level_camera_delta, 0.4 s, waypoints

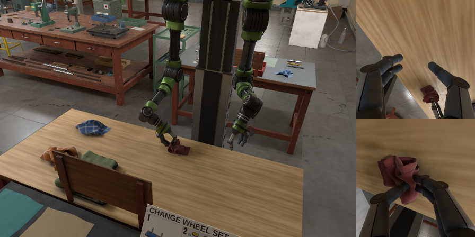R -17 1004 1316, 36 93 -9, -90 37 22, 2, tips 0 -18 144, 12 1 146, -12 2 145. L 327 859 1132, 0 100 0, -78 0 -62, 52, tips 0 35 145, 12 -34 146, -12 -35 146. Base. Camera 1832, 2 53 85, 100 -3 0

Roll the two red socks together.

R503484500505500520498t500528487i500479487m500481488 L500500500500500500499t500500500i500500500m500500500 B500500500
